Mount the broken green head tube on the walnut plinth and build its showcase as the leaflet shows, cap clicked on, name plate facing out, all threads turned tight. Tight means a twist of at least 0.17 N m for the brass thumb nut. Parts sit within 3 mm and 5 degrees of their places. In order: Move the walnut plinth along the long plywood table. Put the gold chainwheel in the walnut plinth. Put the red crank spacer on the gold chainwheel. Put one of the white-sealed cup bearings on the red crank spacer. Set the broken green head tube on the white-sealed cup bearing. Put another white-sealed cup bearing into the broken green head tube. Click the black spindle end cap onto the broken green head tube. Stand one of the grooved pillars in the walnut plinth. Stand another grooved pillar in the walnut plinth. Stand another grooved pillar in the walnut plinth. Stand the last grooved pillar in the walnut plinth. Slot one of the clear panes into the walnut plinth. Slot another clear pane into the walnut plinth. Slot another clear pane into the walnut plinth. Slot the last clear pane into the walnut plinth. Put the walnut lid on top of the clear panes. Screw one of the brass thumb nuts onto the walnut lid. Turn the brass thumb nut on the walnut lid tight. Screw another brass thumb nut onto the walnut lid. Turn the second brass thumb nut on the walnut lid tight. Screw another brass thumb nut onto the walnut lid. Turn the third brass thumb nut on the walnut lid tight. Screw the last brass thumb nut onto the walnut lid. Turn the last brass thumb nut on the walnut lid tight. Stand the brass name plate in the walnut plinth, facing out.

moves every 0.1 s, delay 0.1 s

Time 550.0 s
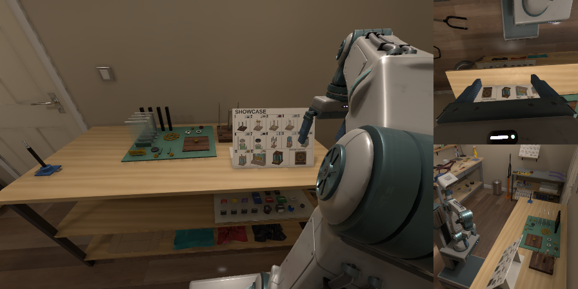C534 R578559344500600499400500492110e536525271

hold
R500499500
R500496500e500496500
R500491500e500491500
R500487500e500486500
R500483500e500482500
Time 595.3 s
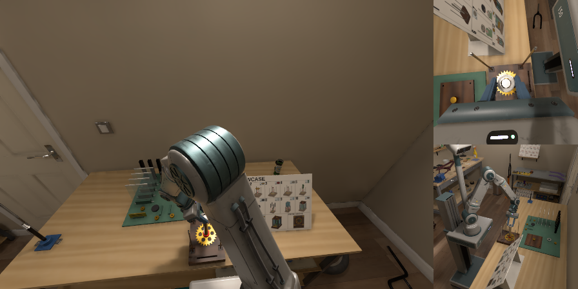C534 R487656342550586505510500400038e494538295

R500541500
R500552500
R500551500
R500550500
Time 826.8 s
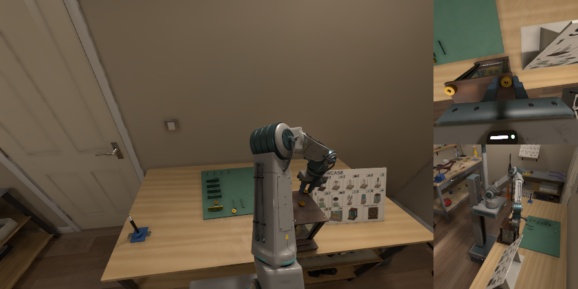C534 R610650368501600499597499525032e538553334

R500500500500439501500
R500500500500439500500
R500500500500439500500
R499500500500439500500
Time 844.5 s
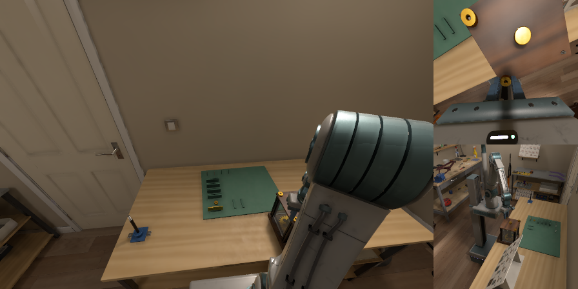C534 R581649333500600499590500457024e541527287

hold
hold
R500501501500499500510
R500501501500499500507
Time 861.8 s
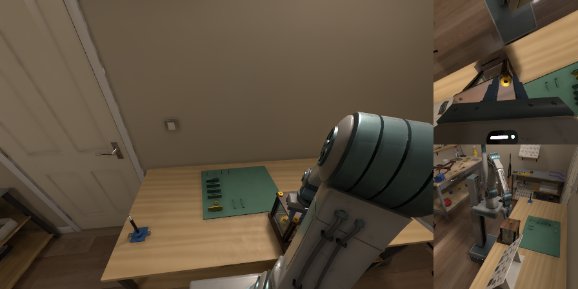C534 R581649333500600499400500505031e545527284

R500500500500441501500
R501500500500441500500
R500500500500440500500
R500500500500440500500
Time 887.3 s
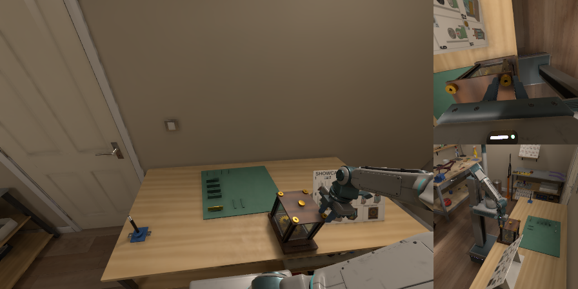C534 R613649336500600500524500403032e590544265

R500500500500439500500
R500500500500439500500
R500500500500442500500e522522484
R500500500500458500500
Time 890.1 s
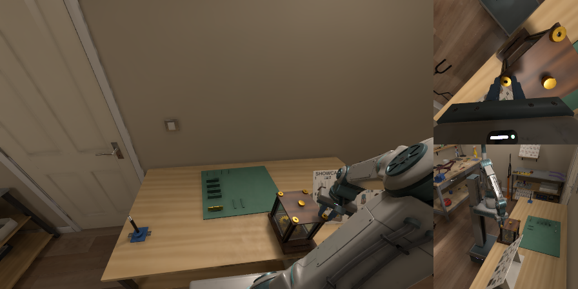C534 R613649336500600500430500572024e571534283

R500500500500558501500
R500500500500558500500
R500500500500558500500
R500500500500559500500
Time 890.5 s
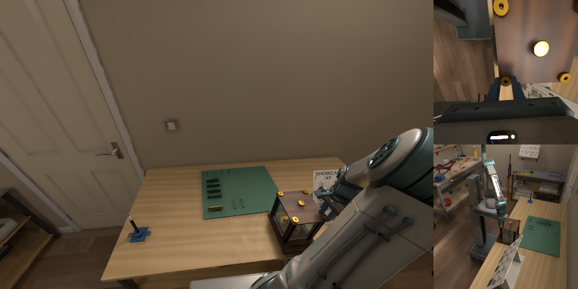C534 R613649336500600500507500600024e567534287

R500500500500559500500e494499506
R500500500500558500500
R500500500500558500500
R500500500500559500500
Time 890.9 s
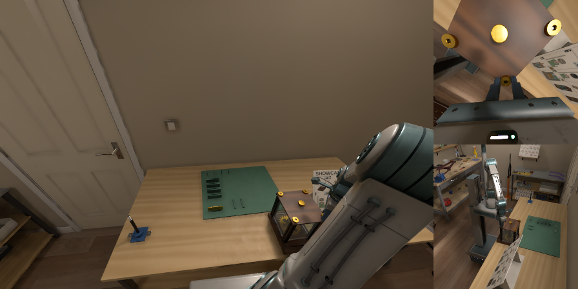C534 R613649336500600500579500561024e564533290

R500500500500559500500
R500500500500558500500e495500506
R500500500500558500500
R500500500500558500500
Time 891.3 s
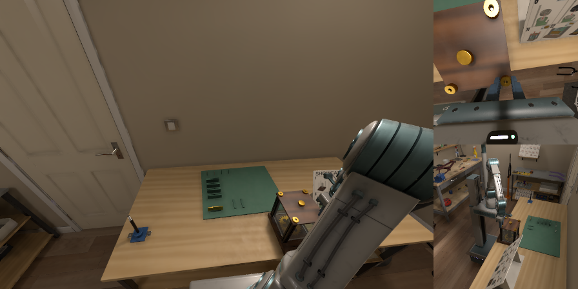C534 R613649336500600500598500482024e562533293

R500500500500555501500
R500500500500535501500
R500500500500514500500
hold
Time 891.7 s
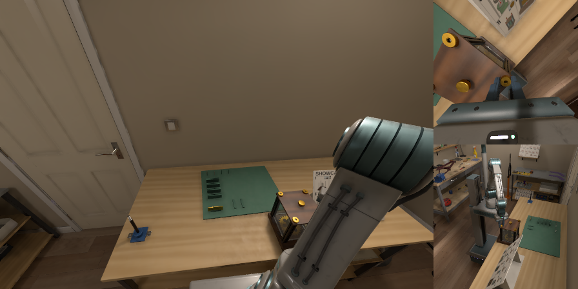C534 R613649336500600500576500435024e560533295

hold
R500500500500500500510
R500500500500500500508
hold
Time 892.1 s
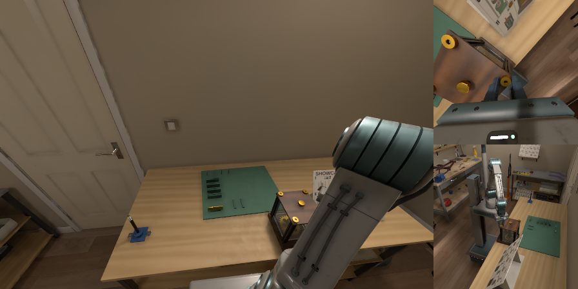C534 R613649336500600500576500435032e560533295

hold
R500500500500496500500
R500500500500475500500
R500500500500453500500
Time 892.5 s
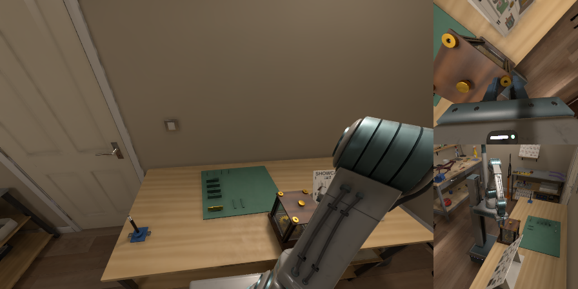C534 R613649336500600500584500446032e560533295

R500500500501441500500e508500490
R500500500501439500500
R500500500500438500500
R500500500500438499500
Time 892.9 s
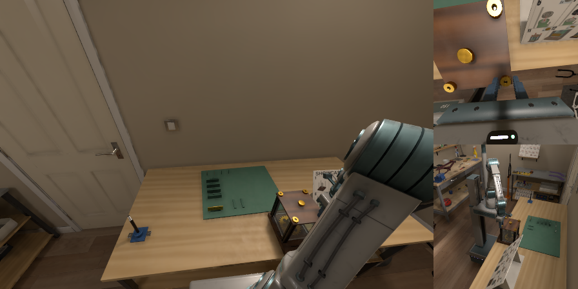C534 R613649336500600500596500528032e563533292

R500500500500439499500e509500490
R500500500500439500500
R500500500500439500500
R500500500500438500500
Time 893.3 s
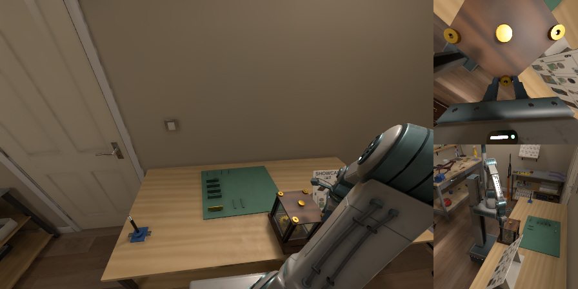C534 R613650336500600500539500592032e566534288

R499499500500438500500
R500500500500439500500e510502490
R500500500500439500500
R500500500500439500500
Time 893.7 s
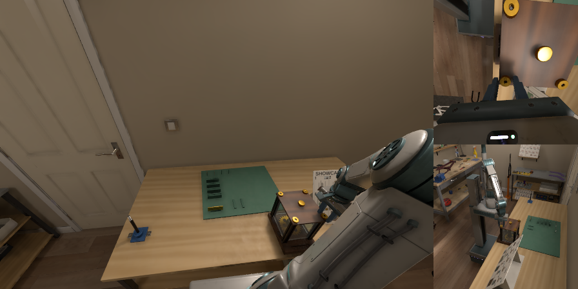C534 R613649336500600500453500588032e570534284

R500500500500438500500
R500500500500438500500e512504488
R500500499500439500500
R500500499500439499500
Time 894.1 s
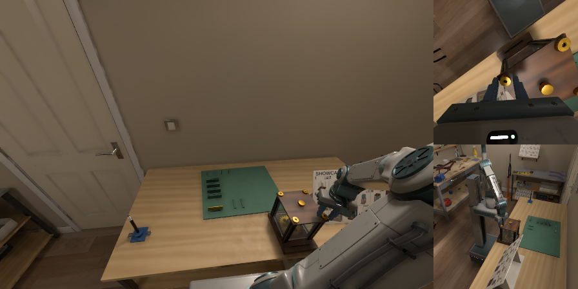C534 R613649336500600500402500519032e574536279

R500500500500439499500
R500500501500439500500e516506486
R500500500500439500500
R500500499500438500500
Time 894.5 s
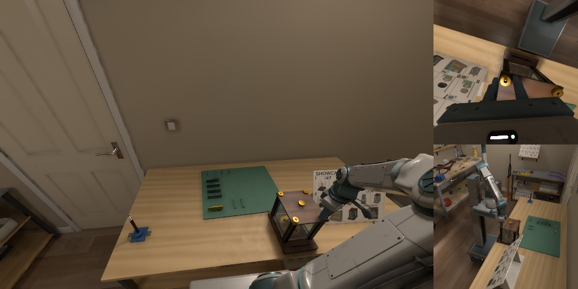C534 R613649336500600500423500437032e580538274

R499500500500438500500
R500500500500439500500e520513483
R501501500500439500500
R500501500500439500500
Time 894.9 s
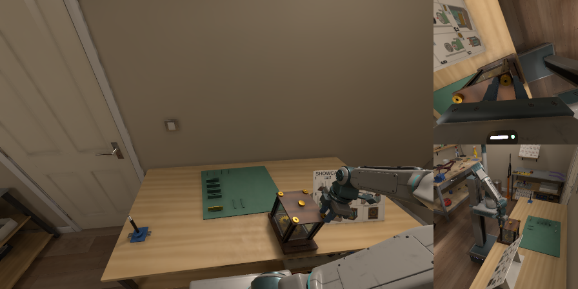C534 R613649336500600500500500400032e588543267

R499500500500439500500
R499500500500439500500e523519481
R500500500500439500500
R500500500500442500500
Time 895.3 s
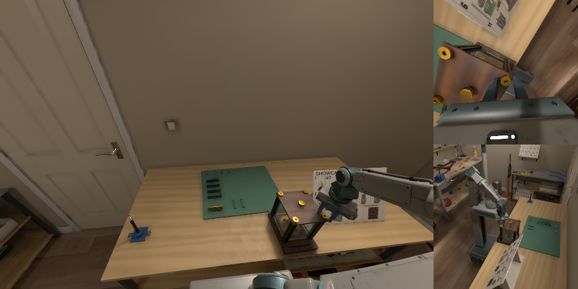C534 R613649336501600500577499437032e597550260

R500500500500458501500
R500500500500477501481
R500500500501491500500
hold
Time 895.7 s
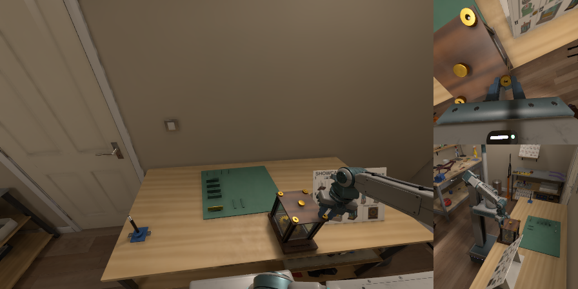C534 R613649336500600500596500474024e601555257

R499500501500500500500
R499500501500504500500
R499500501500523500500
R500500501500545500500
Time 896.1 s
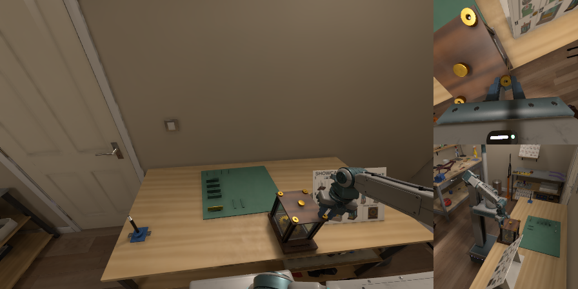C534 R613649336500600500592500462024e599553258

R500500501500556500500
R500500500500559500500e480482515
R500500500500559500500
R500500500500558500500
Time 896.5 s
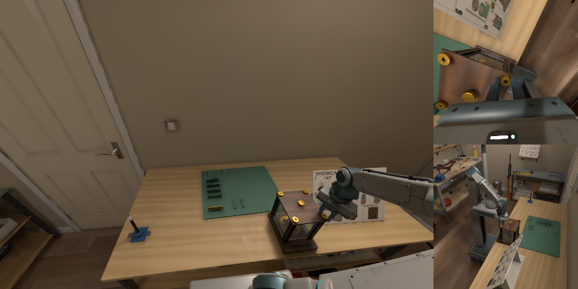C534 R613649336500600500535500406024e591545264

R500500500500558500500
R500500500500559500500
R500500500500559500500e484490515
R500500500499558500500
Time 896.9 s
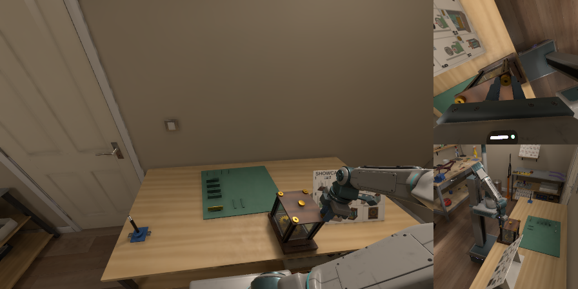C534 R613649336500600500453501412024e583540271

R500500500500558501500
R500500500500559501500
R500500500499559501500
R500500499499558500500
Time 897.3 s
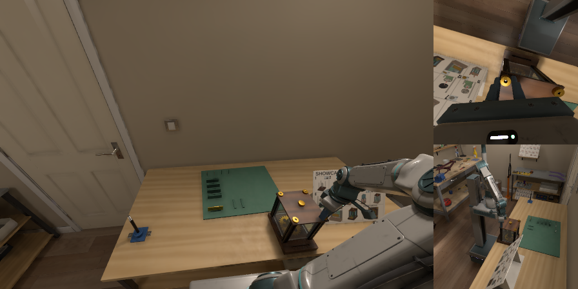C534 R613650336500600500403500477024e577536277

R500500499499558500500e490497510
R500500499500558500500
R500500499500558500500
R499500500500559501500
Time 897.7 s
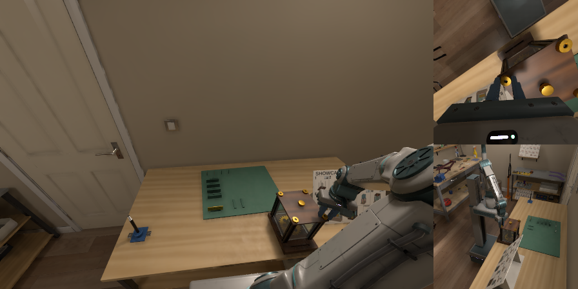C534 R613649336501600500418500557024e572535282

R499500500500559501500
R499500500500558501500
R499500500500558501500e494499507
R499500500500559501500
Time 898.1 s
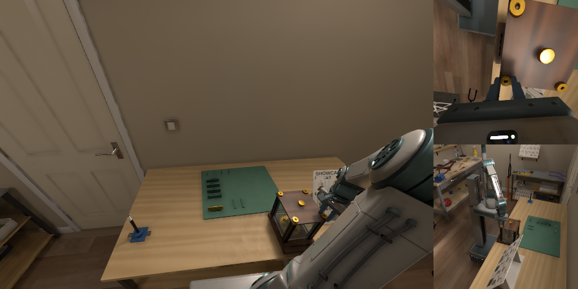C534 R613649336500600500488500599024e568534286

R499500500500559500500
R499500500500558500500
R499500500500558500500
R499500501500558500500e495499506
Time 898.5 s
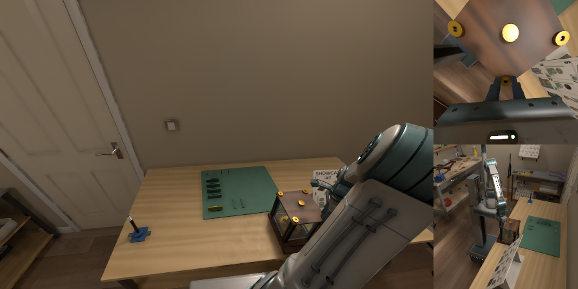C534 R613649336500600500566500575024e565534290

R500500501500559500500
R500500501501559500500
R500500501501558500500
R500500501501558500500
